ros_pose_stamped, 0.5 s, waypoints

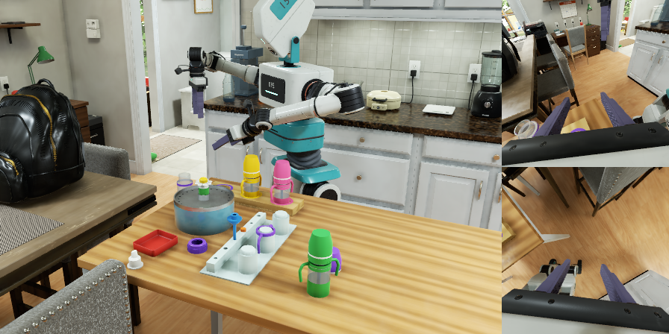R 374 -265 227, 0 0 -100, -11 -99 0, 74. L 405 97 186, 24 -81 -53, -96 -28 0, 75. Base. Camera 1096 1713 715, -42 -84 -33, -90 45 0
right_pose: {position: {x: 0.3742, y: -0.2647, z: 0.2274}, orientation: {x: 0.998, y: -0.055, z: -0.001, w: 0.001}}
right_gripper: {position: 0.0744}
left_pose: {position: {x: 0.4053, y: 0.0966, z: 0.1856}, orientation: {x: 0.700, y: -0.526, z: 0.387, w: 0.290}}
left_gripper: {position: 0.0751}
base: {forward: 0.0000, left: 0.0000, turn_left: 0.000}

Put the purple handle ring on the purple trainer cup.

right_pose: {position: {x: 0.3743, y: -0.2650, z: 0.2273}, orientation: {x: 0.998, y: -0.055, z: -0.001, w: 0.001}}
left_pose: {position: {x: 0.4055, y: 0.0966, z: 0.1854}, orientation: {x: 0.700, y: -0.526, z: 0.387, w: 0.290}}
base: {forward: 0.0176, left: -0.0001, turn_left: -0.012}
